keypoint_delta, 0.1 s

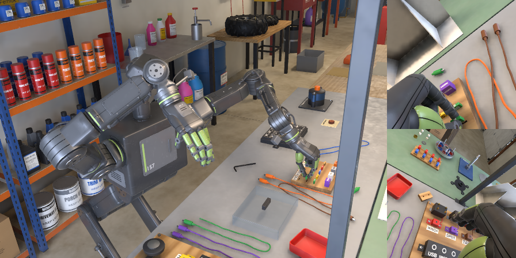R -27 492 883, 0 100 0, 72 0 -70, 96, tips 15 -12 123, 21 106 124, 4 106 125, -13 107 122, -28 104 102. L 368 773 1177, 5 100 -1, -88 5 48, 0, tips 15 -39 124, 16 -55 125, 7 -43 65, -10 -41 58, -22 -41 52. Base. Camera 1676, -2 44 90, 100 5 0

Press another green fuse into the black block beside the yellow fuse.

R500500500500500500500500500 L498471515500499499500499499t501491497i502508497m500500498r500499499l500500499 B500500500
